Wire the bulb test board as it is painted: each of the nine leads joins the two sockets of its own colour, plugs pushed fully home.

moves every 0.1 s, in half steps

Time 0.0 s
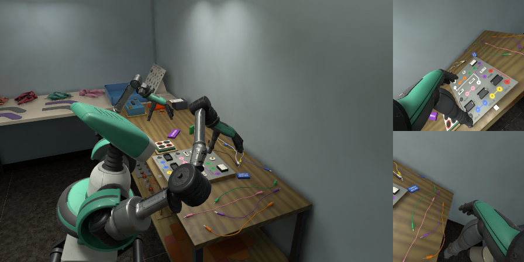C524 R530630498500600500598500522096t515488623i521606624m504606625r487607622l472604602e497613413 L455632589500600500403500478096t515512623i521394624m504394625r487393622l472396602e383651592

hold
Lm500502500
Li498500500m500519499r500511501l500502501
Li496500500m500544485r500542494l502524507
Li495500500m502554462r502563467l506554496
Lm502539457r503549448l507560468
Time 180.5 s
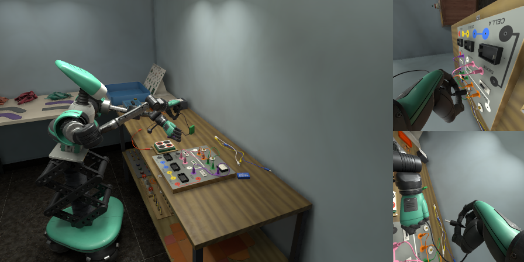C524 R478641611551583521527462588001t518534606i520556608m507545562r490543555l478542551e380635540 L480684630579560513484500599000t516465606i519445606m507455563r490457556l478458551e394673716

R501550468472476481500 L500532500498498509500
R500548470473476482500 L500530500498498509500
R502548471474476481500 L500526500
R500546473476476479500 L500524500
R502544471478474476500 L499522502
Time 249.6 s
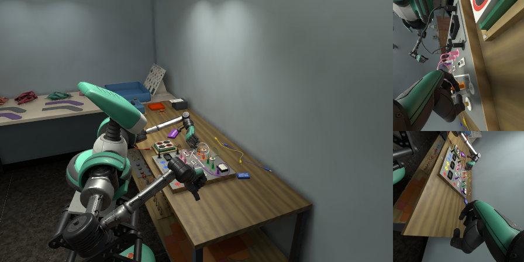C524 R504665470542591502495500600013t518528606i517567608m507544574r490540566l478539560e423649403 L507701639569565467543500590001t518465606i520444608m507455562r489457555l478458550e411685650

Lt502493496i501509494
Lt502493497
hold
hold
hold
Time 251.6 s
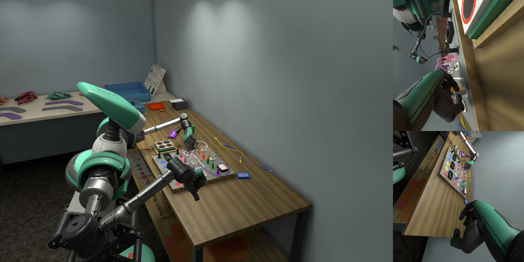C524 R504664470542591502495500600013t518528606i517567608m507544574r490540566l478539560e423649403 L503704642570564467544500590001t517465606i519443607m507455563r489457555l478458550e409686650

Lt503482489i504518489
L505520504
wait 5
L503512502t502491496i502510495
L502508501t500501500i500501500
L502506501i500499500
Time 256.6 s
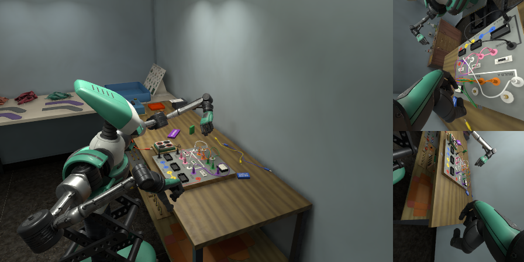C524 R483665455541591492518500598013t518528606i517567608m507544574r490540566l478539560e388650408 L523675626534593484543500590012t517472606i517433608m507457574r490459566l479461559e445662653

L529516494506464515500
L532516494505462514500
L532516494504462515500
L529516494504464515500
L529516494501464516500
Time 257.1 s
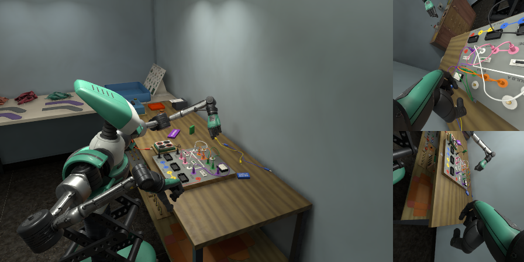C524 R483664455541591492519500598013t518528606i517567608m507544574r490540566l478539560e388650408 L531679625523597497512500599012t517472606i517433608m507457574r490459566l479461559e450663650

L529516494499464514500
L531516496499464514500
L529516494499464514500
L529516494498464516500
L529516494496464515500e513496490
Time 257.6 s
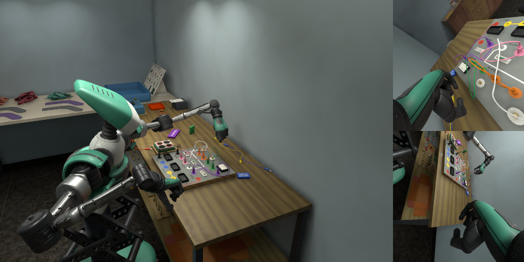C524 R483664455541591492519500598013t518528606i517567608m507544574r490540566l478539560e388650408 L537683624510599501483500598012t517472606i517433608m507457574r490459566l479461559e454664646

L531516496496462515500
L531516496495462514500
L529518494495464514500
L528518496493464512500
L528516496492464511500
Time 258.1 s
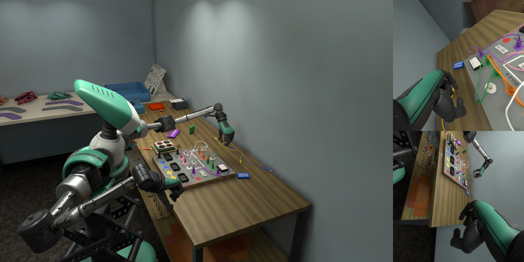C524 R483665455541591492519500598013t518528606i517567608m507544574r490540566l478539560e388650408 L545689622495600497449500586012t517472606i517433608m507457574r490459566l479461559e458664643

L528516496490464513500
L529516494490464513500
L529516494490464510500
L529518494488464509500
L528518496488464509500
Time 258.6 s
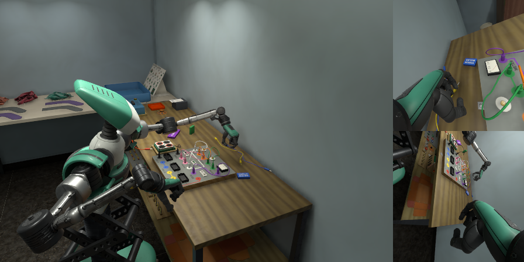C524 R483665455541591492519500598013t518528606i517567608m507544574r490540566l478539560e388650408 L552693620487598485424500565012t517472606i517433608m507457574r490459566l479461559e461665639

L528516496487462508500
L529516494487462508500
L528518496487464508500
L528518496485464506500
L528518496485464504500
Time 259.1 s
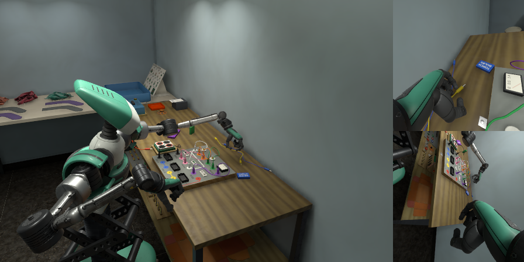C524 R483665455541591492519500598013t518528606i517567608m507544574r490540566l478539560e388650408 L559698619487594469407500537012t517472606i517433608m507457574r490459566l479461559e462667637

L529518494485464504500
L528520493485464504500
L530528493486466502500
L532538494487472500500
L525542496493484500500
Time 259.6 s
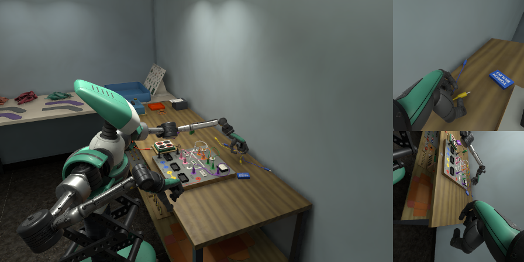C524 R483664455541591492519500598013t518528606i517567608m507544574r490540566l478539560e388650408 L568704616496589454400500508012t517472606i517433608m507457574r490459566l479461559e462672636

L515540496
L506524499
hold
hold
hold
L500500500
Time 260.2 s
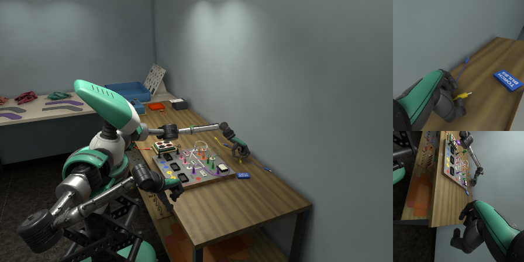C524 R483664455541591492518500598013t518528606i517567608m507544574r490540566l478539560e388650408 L570710616497588453400500506012t517472606i517433608m507457574r490459566l479461559e463673634

hold
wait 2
L498512499
L497526498
L497532498
L498526499
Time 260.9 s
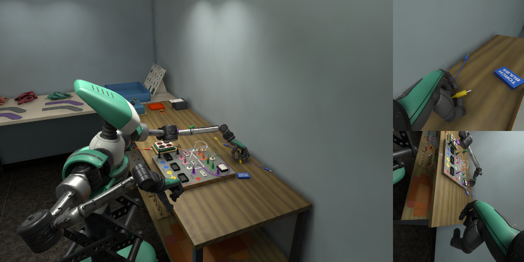C524 R483665455541591492518500598013t518528606i517567608m507544574r490540566l478539560e388650408 L569714616497588453400500506012t517472606i517433608m507457574r490459566l479461559e463675633

L500520500
L500514500
L500508500
hold
Lt500501500
hold
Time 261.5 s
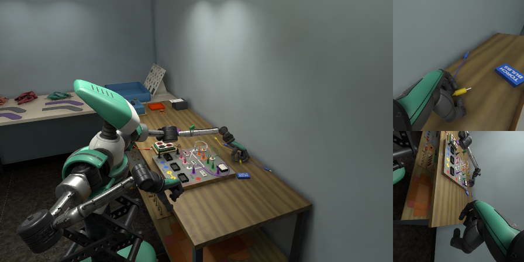C524 R482665454541591492518500598013t518528606i517567608m507544574r490540566l478539560e388649408 L569716616498588453400500506012t517473606i517434607m507457574r490460566l479461559e463676632

Lt500498500i500503500
Lt500496500i500505500
hold
Lt500497500i501505500
Li501504500
Lt500498501i501504501
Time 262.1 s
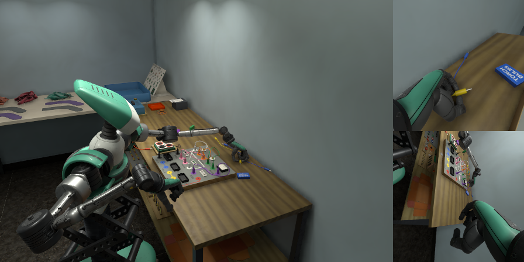C524 R482664454542591492518500598013t518528606i517567608m507544574r490540566l478539560e388650408 L569717616498588453400501506005t518468606i518440607m507457574r490460566l479461559e463676633

Lt499497501i500504501
Lt499496500i500505500
Lt500498500i499500500
Lt500494497i501507496m500500499r500500499l500500499
Lt501486493i503514492m500500497r500500497l500500497
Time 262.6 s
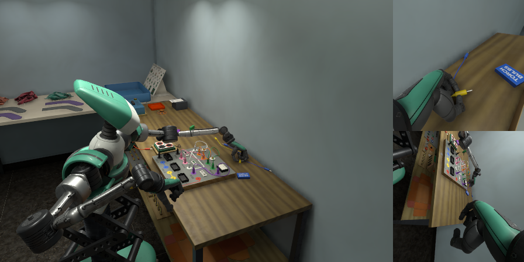C524 R482664454542591492519500598013t518528606i517567608m507544574r490540566l478539560e388650408 L569716616498588453400500506001t518466606i518443608m507457574r490460566l479461559e463676632

Lt502481489i504518488
Lm500500497r500500497l501499497
Li504518488m500500497r500500497
Lm500500497l501499498
Lm500500497r500500497l500500498
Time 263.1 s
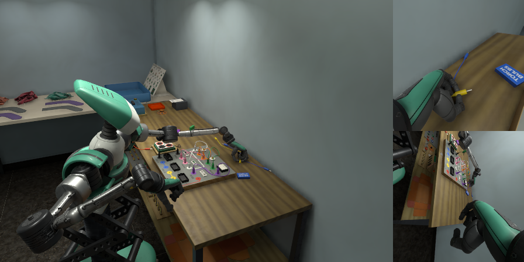C524 R482664454542591492518500598013t518528606i517567608m507544574r490540566l478539560e388650408 L569717616498588453400501506000t518465606i519444608m507457568r490459561l479460555e463676632

hold
Lm500500497r500499497l500500498
Rt500497500i500502500 L498504499
Rt499491500i499508500 L498490499m500500497r500499497l500499498
Rt499492500i499507500 L497472500
L496442502499502494500i504517489m500499498r500499498
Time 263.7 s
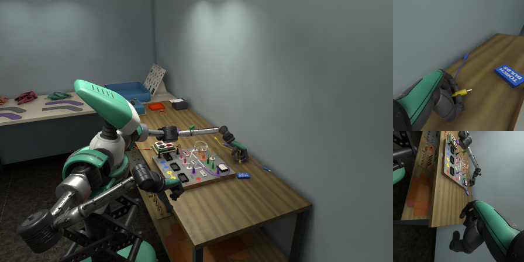C524 R483665455541591492518500598021t517522606i517572608m507544574r490540566l478539560e388650408 L569716615497588453400500506000t518465606i519444608m507457564r490458557l478459552e462675633

L491420506498502489500t501487493i503513492l500499499
L484412508498500479500t501492496i502509495m500499499r500499499
L477416510498500469500m500499499r500499499e444498558
L473422512499502462500t501490495i502510495e434500561
L469424514497502460500t501488493i502512493
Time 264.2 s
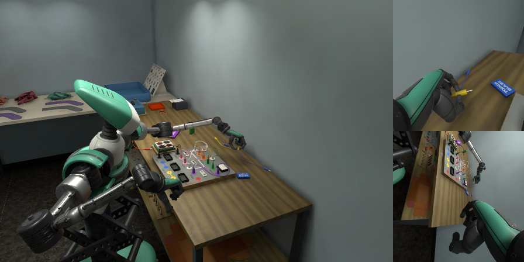C524 R483664455541591492518500598025t517519606i516574608m507544574r490540566l478539560e388650408 L566694618516587453403522506001t518465606i519444608m507455562r490457555l478458551e452674645

L466428515497502460500t501486492i502513492
L465428516496504459500t502484491i503515491
L465428516494504461500t502483490i503516489m500500501
L466428515496502462500t503481488i504518487
L466428515497502460500
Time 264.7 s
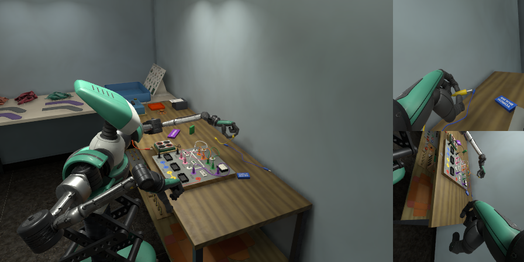C524 R483664455541591492518500598025t517519606i516574608m507544574r490540566l478539560e388650408 L558675622544574450416554506000t518465606i519445608m507455563r490457555l478458551e435672656

L466428515497504460500
L466428515496504462500i504518488
L469428514494502461500
L469430514494502461500
L471430516496502462500
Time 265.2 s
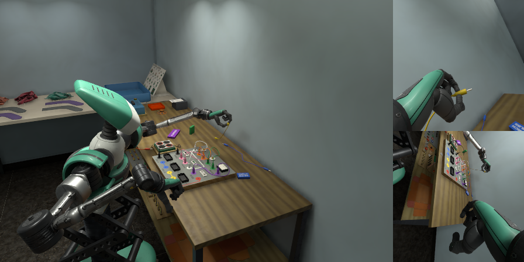C524 R483664455541591492518500598025t517519606i516574608m507544574r490540566l478539560e388650408 L551655627566553447440580505000t518465606i519445608m507455563r490457555l478458551e427679656

L475436514496502465500e506548475
L483444510497502470500
L490456507497502478500
L493466502498502483500
L496472502498500489500
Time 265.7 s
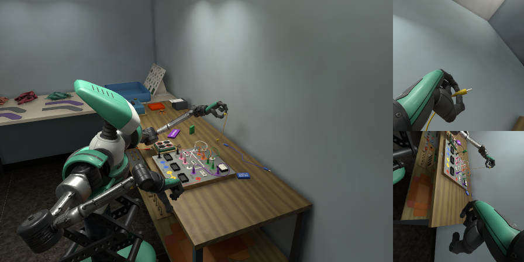C524 R483664455541591492518500598025t517519606i516574608m507544574r490540566l478539560e388650408 L547642629576536446460591504000t518465606i519445608m507455563r490457555l478458551e429688651

L497472500499500492500
L497470500499500494500
L497472500499500494500
L497472500t501485491i503515490m500500499
L499472502t501489494i502511493
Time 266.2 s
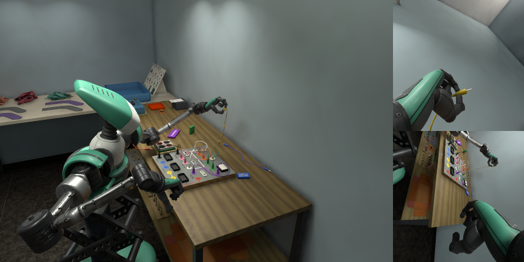C524 R483665455541591492519500598025t517519606i516574608m507544574r490540566l478539560e388650408 L546634629578530445466594503000t518465606i519445608m507455563r490457555l478458551e431687650

L499472502t501491496i502509495
L500472500
L498470499
L498470499e500474513
L499472502
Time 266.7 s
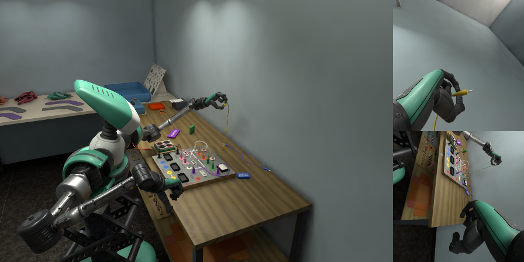C524 R483664455541591492519500598025t517519606i516574608m507544574r490540566l478539560e388650408 L546627629578530445466594503001t518466607i520445608m507455562r490457555l478458551e432682653

L499472502
L500472500
L500470500
L499470502
L497470500
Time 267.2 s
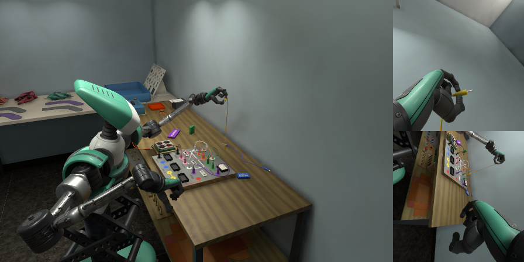C524 R483665455541591492518500598025t517519606i516574608m507544574r490540566l478539560e388650408 L546620630578530445466594503001t518466607i520445608m507455562r490457555l478458551e433677655

L498462499
L500450500
L500428500
L499410502
R505498514 L497396498500498500500t502489494m500500501
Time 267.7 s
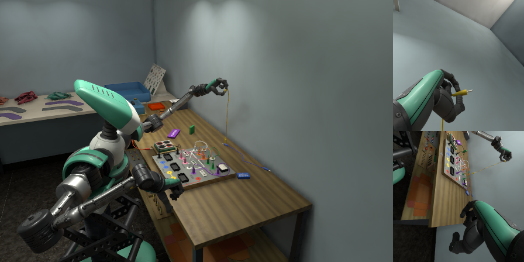C524 R483665455541591492519500598025t517519606i516574608m507544574r490540566l478539560e388650408 L546607629578530445466594503001t518466607i520445608m507455562r490457555l478458551e437666656

R513498532 L496392489t503487493i501511493
R524498555499500494500 L496394475t503485492i501513492
R533496572498498489500 L496406462t503484491i503514491
R538494589498498483500 L494426451t502482489i503516489e529462484
R543494600497498480500 L494446445498498499500t502481488i504517488
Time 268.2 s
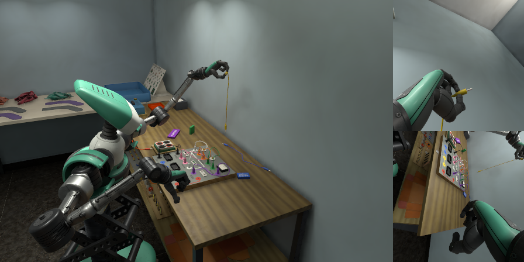C524 R489664469547588491518500598025t517519606i516574608m507544574r490540566l478539560e399648408 L545580621578531445466594504000t519465606i519445608m507455563r490457555l478458551e447653653

R543494605497498478500 L493470437
R543492605497496478500 L493488430
R543494605497496478500e586486519 L494500415t502482490
R545494604498496476500e585482527 L492500404t501487493i503513492m500500499
R545494604498496476500 L489500394t501491495i502509495
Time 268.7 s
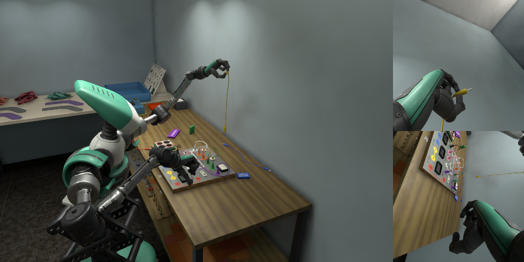C524 R501662496563577490515500599025t517519606i516574608m507544574r490540566l478539560e421645412 L544576602578530446466594503000t519465606i519445608m507455563r490457555l478458551e450651651

R545494604498498476500 L489498389
R545494604497498478500 L490498387e533492472
R545494604497498478500 L490500387
R545494604498496476500 L488498393t500490495i501510494
R545496604498496476500 L490502397t500491495i501509494
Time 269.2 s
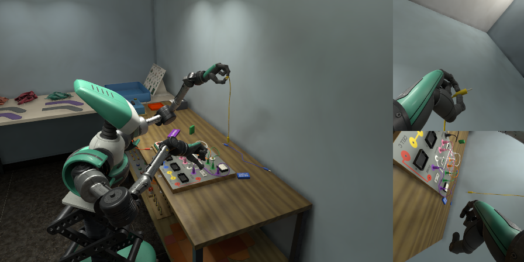C524 R513660523576564490513500599025t517519606i516574608m507544574r490540566l478539560e444641427 L540576573578530445466594503000t519465606i519445608m507455562r490457555l478458551e459649643

R545494604498496476500 L493500407i502509495
R545494604498498476500e566494582 L494500418
R542496597498498479500 L493498432m500500501
R539494587498498483500 L492498441e525490464
R529496567 L492498447e519492472
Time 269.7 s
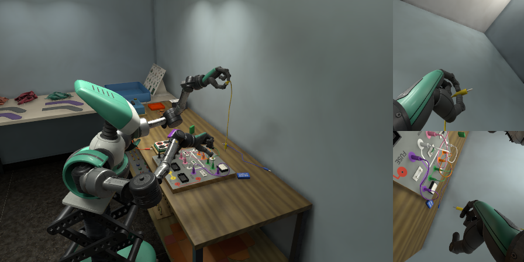C524 R525659548587549491510500599025t517519606i516574608m507544574r490540566l478539560e460641447 L539576553578530446466594503001t518465606i521445609m507455563r490457555l478458551e468649632

R522496547499500494500 L493498452
R512500524 L496500462
R507496508 L498498473
L498500486
hold
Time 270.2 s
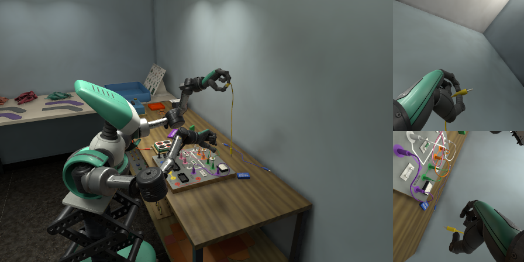C524 R528658555588547491510500599025t517519606i516574608m507544574r490540566l478539560e463641454 L538576544578530446466594503001t518465606i521445609m507455563r490457555l478458551e472648626

hold
hold
hold
hold
hold
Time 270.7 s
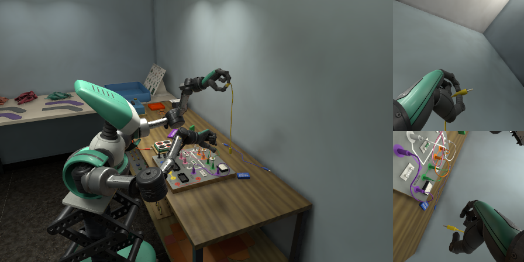C524 R528658555588547491510500599025t517519606i516574608m507544574r490540566l478539560e463641454 L538576544578530446466594503001t518465606i521445609m507455563r490457555l478458551e472648626

hold
Lt502491496i500509494
hold
hold
hold
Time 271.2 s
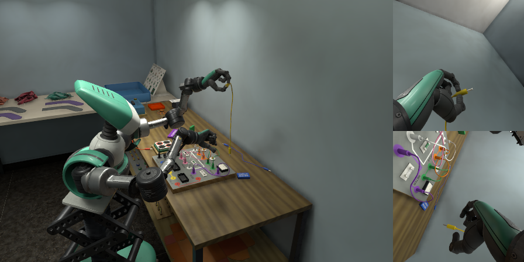C524 R528658555588547491510500599025t517519606i516574608m507544574r490540566l478539560e463641454 L538576544578530446466594503001t519466606i521445609m507455563r490457555l478458551e472648626

hold
hold
hold
hold
hold
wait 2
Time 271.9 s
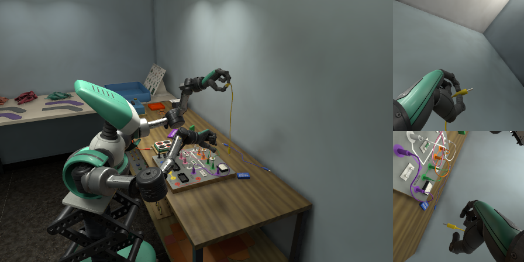C524 R528658555588547491510500599025t517519606i516574608m507544574r490540566l478539560e463641454 L538576544578530446466594503001t519466606i521445609m507455563r490457555l478458551e472648626

hold
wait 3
R509504502t500504500i500495500
R522508504501500498500
R538512509501500496500i500495500
R550514510499500492500t500502500i500496500
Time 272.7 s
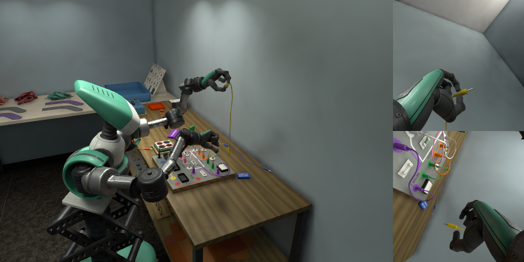C524 R532660556588546491510500599019t517523606i517569608m507544574r490540566l478539560e464642455 L538576544578530446466594503001t519466606i521445609m507455563r490457555l478458551e472648626

R556514509499500492500t500503500
R554512505500500493500
R544506501t500499500i500499500
R533502500t500501500i500497499m500500499r500500499l501500499
R518498499i500499500m499500500r500501500l501500500
